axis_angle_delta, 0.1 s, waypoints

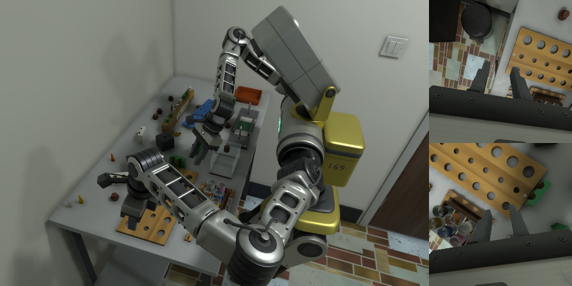R 371 31 106, 34 31 -89, 66 -75 -1, 32. L 438 360 171, 21 0 -98, 0 -100 0, 37. Base. Camera 179 792 833, 13 -76 -64, -97 -22 6

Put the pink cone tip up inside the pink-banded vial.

right position: 4.5 -8.1 -0.1; rotation: -0.34 0.41 -0.85 11.2
left position: 0.0 0.0 0.0; rotation: 0.07 0.24 -0.97 0.8
base: 0.0 0.0 0.0
